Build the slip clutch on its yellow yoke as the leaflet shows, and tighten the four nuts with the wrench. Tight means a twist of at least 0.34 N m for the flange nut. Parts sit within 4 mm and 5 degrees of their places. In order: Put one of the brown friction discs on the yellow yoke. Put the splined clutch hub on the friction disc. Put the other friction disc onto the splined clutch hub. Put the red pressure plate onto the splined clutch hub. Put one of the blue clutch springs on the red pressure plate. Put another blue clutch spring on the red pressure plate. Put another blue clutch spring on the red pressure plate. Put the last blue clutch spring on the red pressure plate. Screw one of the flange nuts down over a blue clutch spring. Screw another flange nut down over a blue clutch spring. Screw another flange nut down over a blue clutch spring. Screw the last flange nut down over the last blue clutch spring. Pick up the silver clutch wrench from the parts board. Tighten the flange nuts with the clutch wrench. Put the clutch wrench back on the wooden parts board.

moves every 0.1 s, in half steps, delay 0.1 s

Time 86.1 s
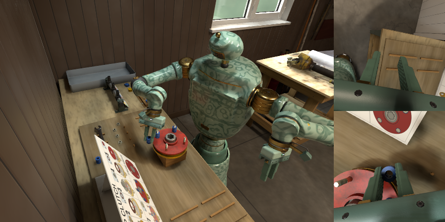C537 R496665414489592461405502530021e469638494 L602654358489594467413476458032e676623386

R621450509499476498500
R622472511499476498500 L501498502
R619494510500476500500
R595510508500482500500
R563516505499488498500
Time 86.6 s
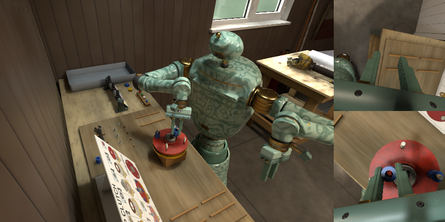C537 R527658417497591460400501509021e475630482 L602654358489594467413476458032e676623386

R533512504
hold
R501500502500498500500
hold
hold
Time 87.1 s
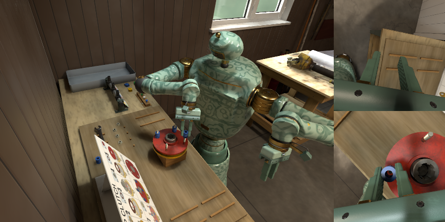C537 R533660418499591459400502505021e477631481 L602654358489594467413475458032e676623386

R500508500
R500518500498502501500
R500528500
R501532502
R501532502
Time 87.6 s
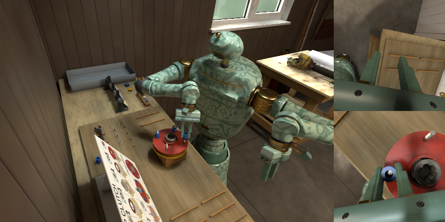C537 R533664417499591459400501506021e477636481 L602654358489594467413475458032e676623386

R500530500e502534503
R500530500
R501528502
R501516502
hold
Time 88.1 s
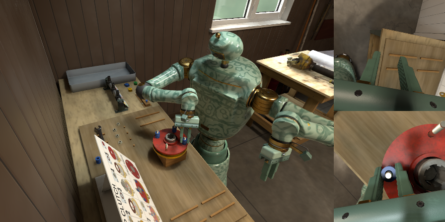C537 R533672417499591458400501506021e477643482 L602654358489594467413475458032e676624386

hold
R500500500500500500517
hold
hold
hold
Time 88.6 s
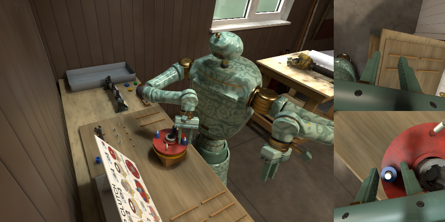C537 R533673417499591458400501506038e477643482 L602654358489594467413475458032e676624386

R500488507
R500468516
R486450520500502500500
R462440517502508499500
R429452509502514499500
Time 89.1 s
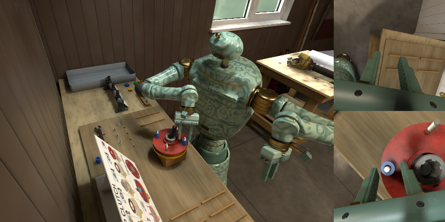C537 R531665420498591458400501507038e474634485 L602654358489594467413475458032e676624386

R399480496503520501500
R380508488503522501504e475522549
R376526486502522499500e481538548
R376536486502524499500e485540543
R379540486501524502500e490536535
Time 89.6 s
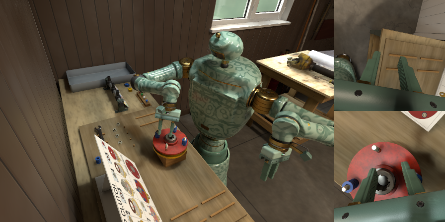C537 R502664418492592461403502526042e468639497 L602654358489594467413475458032e676623386

R381542485501524502500e494534526
R380540484498524501500
R381540485498522501500
R381542485499522503500
R381542485499524503500
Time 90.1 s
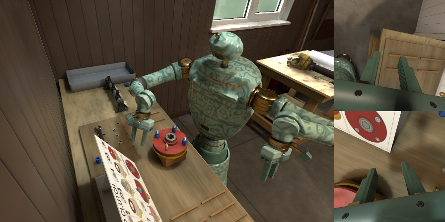C537 R470675413484592464411503546042e467646502 L602654358489594467413475458032e676624386

R380540484498524504500
R383540484498522504500
R384540486498522504500
R401534488497520502500
R424524488497516502500
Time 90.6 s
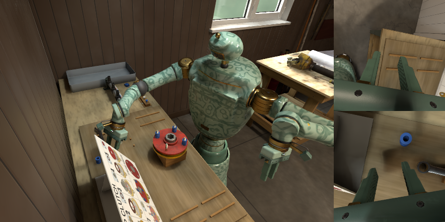C537 R438686409476592468423502563042e470647495 L602654358489594467413475458032e676624386

R454514492498510504500
R481504495
hold
hold
hold
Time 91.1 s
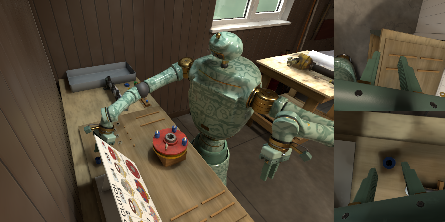C537 R429689407474591468426503568042e472646492 L602654358489594467413475458032e676624386

hold
R496512498
R492526493
R491530492
R492528491
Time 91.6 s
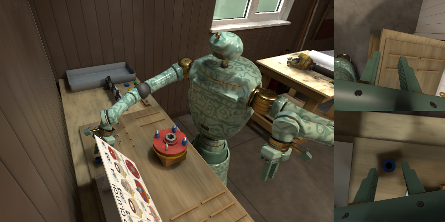C537 R428693406473591468427502568042e474647489 L602654358489594467413476458032e676624386

R493526492498498501500
R494522494
R495512496500500500500
R499504498
hold
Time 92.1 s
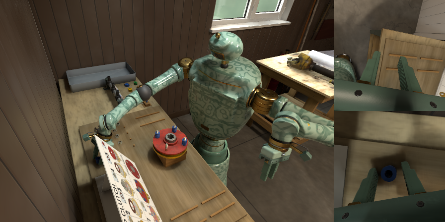C537 R427698404474591467426503567042e476648486 L602654358489594467413475458032e676624386

R501498502
hold
R500498500500500500468
hold
hold
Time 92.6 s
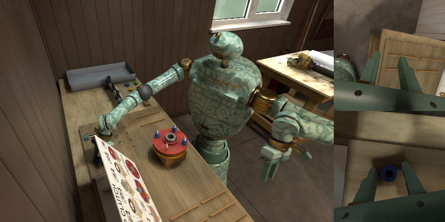C537 R427698404473591468426503567022e476648486 L602654358489594467413475458032e676624386

hold
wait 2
R501476502
R506454503
R534444503500494500500
R565446504502488499500
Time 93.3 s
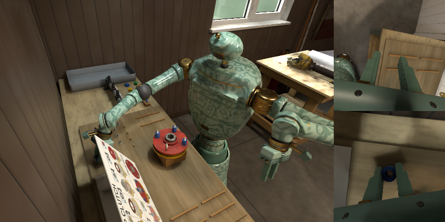C537 R428692404473591467426502567022e474646489 L602654358489594467413475458032e676624386

R594450506502482499500
R611452505501478497500
R621452506501476497500
R621452506502476496500e491488512
R621452506502476499500e493480504
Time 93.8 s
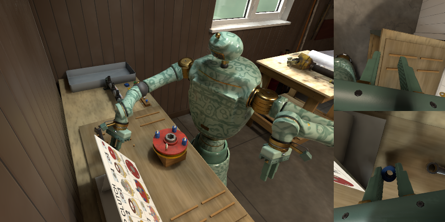C537 R455678406480591463415502552022e470647497 L602654358489594467413476458032e676624386

R621452506502476499500
R624452507501476497500
R623452505501478497500
R619454506500478500500
R614454506500478500500
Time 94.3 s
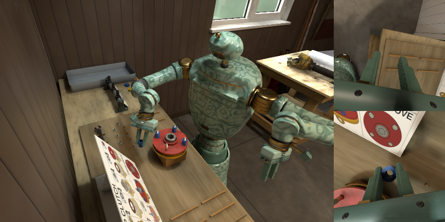C537 R487666409488591460406502534022e470640493 L602654358489594467413476458032e676624386

R594464506499482498500
R565474504499488498500
R533486502
hold
R503498501500498500500
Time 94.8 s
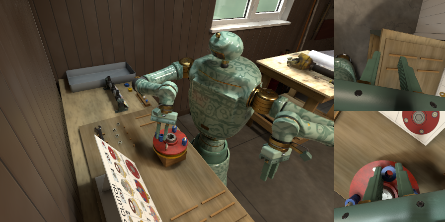C537 R504659410492591459403502523022e471636489 L602654358489594467413475458032e676624386

hold
hold
R516500491
R528502481
R530504480
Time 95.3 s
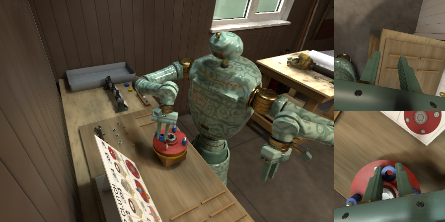C537 R507659409492591459402502522022e473635486 L602654358489594467413476458032e676624386

R525506483
R514512492500502500500
R506520499
R501526502
R499530503
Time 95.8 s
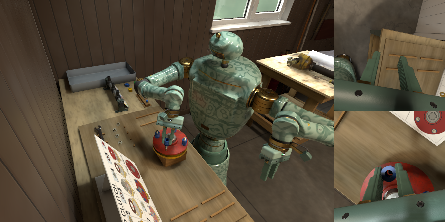C537 R511663406492591459403501523022e475638484 L602654358489594467413475458032e676624386

R501530502
R500528500
R500526500
R501524502
R501514502
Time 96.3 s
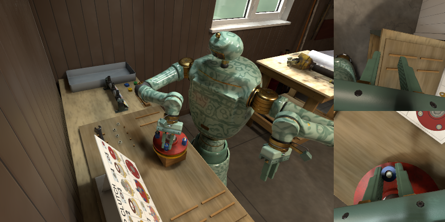C537 R511671405492591459403502523022e475643485 L602654358489594467413475458032e676624386

R501504502
hold
hold
R500500500502500499516
hold
hold
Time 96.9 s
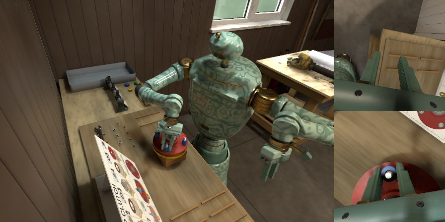C537 R511672405492591460403502523038e476644485 L602654358489594467413475458032e676624386

hold
R501488506
R504470514
R494454526e485472511
R474448538506500499500e477464525
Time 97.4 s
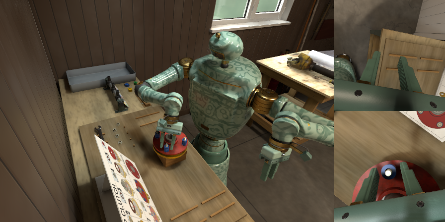C537 R511668407492591460403502523038e474640486 L602654358489594467413475458032e676624386

R444468546511502496500e470472540
R417504548515504494500e469496555
R402538550519504494500e474518559
R401550548519504494500
R402554547518506495500
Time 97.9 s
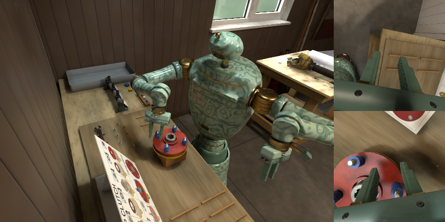C537 R492668419495596471403503525038e467640500 L602654358489594467413475458032e676623386

R402556547519506496500
R402558547519504496500
R404556546519504496500
R404554546519506496500
R408554544519504496500
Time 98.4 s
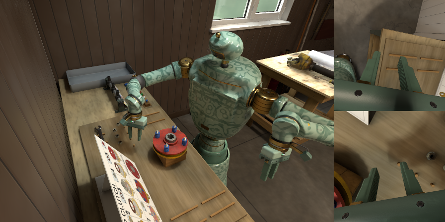C537 R465683431499599487405503530038e465645509 L602654358489594467413475458032e676623386

R421546539515504498500
R441534529511504498500
R464520518506502499500
R485508506503500501500
hold
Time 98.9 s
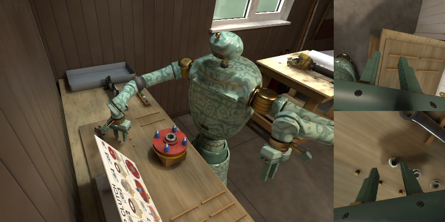C537 R449693438502600498406503533038e465647510 L602654358489594467413475458032e676623386

hold
R501498502
R499500503500512500500
R498504501500530500500
R497512502500548500500
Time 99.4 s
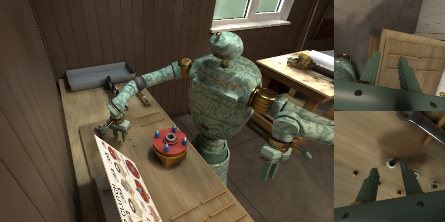C537 R449693438502600498408502539038e465647510 L602654358489594467413475458032e676623386

R495518503499562503500
R496524505499552503500
R499528503500528500500
R501524502
R500512500
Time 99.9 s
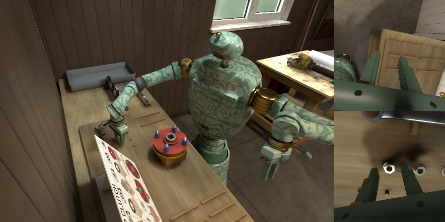C537 R448699439501600498430502571038e465649510 L602654358489594467413475458032e676624386

R500502500498498501470
hold
R501498502500500500500
hold
hold
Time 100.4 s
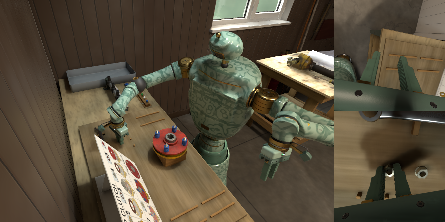C537 R448700439501600498429502571016e465649511 L602654358489594467413475458032e676623386

hold
R502480499
R509462495500496500500
R532452484500486500500
R557452472500474500500
R577448461500466500500
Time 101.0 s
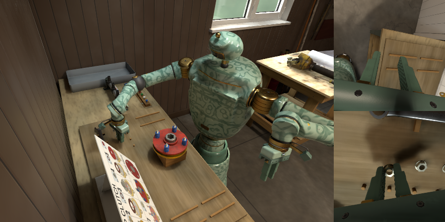C537 R452692436501600497424502565016e465645508 L602654358489594467413475458032e676623386

R585448456500462500500
R589450454502460499500
R590450453502460499500
R592448452500460500500
R590448453499460498500
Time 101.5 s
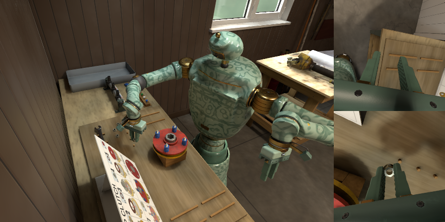C537 R476679425501600498406501534016e469638495 L602654358489594467413476458032e676624386

R589448454499460498500
R589450454500462500500
R585452456500462500500
R580454459500464500500
R561464470499474498500
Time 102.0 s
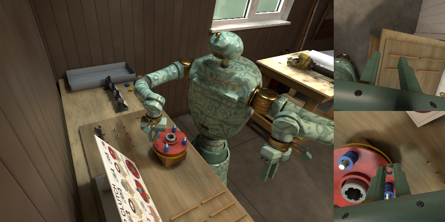C537 R500666413501600499400501498016e478629479 L602654358489594467413476458032e676624386

R541476479499482498500
R522486490
hold
R500498500498500501500
R498500501
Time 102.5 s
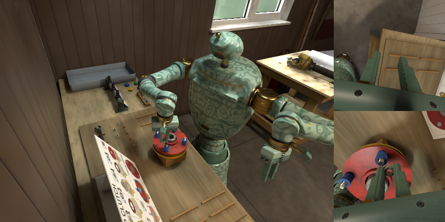C537 R508661409502600499401501487016e481627475 L602654358489594467413475458032e676624386

hold
R503500501
R515500494
R525504488502500499500
R519508489
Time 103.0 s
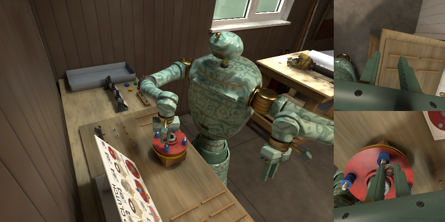C537 R510662407502600499401501486016e483627473 L602654358489594467413475458032e676623386

R509514495
R503516501
R501516502
hold
hold
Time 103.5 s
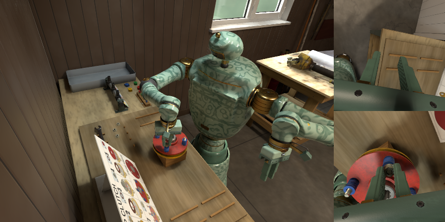C537 R511665407502600499401502486016e484630472 L602654358489594467413475458032e676623386

hold
R500500500500548500500
R500500500500596500500e495474503
R500500500500618500500
R500500500500618500500
R500500500500618500500
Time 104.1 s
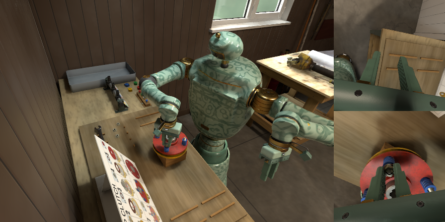C537 R511665407502600499414502551016e483623474 L602654358489594467413475458032e676624386

R500500500501618502500
R501500502501618502500
R501500502500618500500
R501500502500618500500
R501500502500618500500
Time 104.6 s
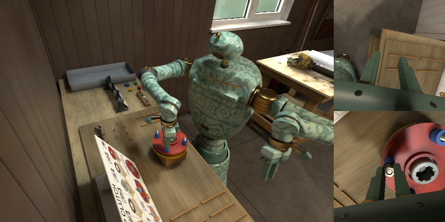C537 R511666407502600499507501600016e483612475 L602654358489594467413475458032e676624386

R501500502500616500500
R501500502500616500500
R501500502500618500500
R501500502500618500500
R501500502500618500500e524454498
